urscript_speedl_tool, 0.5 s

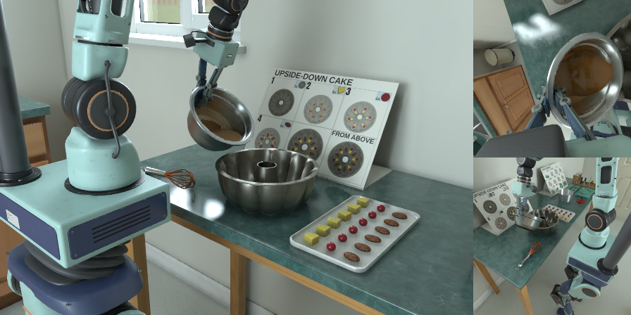R -94 253 1150, -28 93 23, 72 36 -59, 10. Base. Camera 473, 0 34 94, 100 0 0

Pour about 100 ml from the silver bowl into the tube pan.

speedl(in_tool([0.000, 0.014, -0.032, 0.25, 0.00, 0.00]), a=5)
rq_move(255)
set_base([0.000, 0.000, 0.000])
